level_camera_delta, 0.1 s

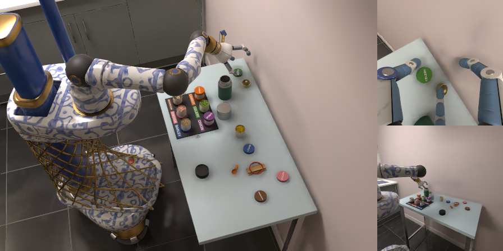R 147 1328 1323, 69 70 18, 57 -35 -74, 86, tips 0 -51 146, 44 26 146, -44 26 147. Camera 2139, -5 80 59, 100 6 0

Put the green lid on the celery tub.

R502521499500498499501t500501500i501500500m500501500
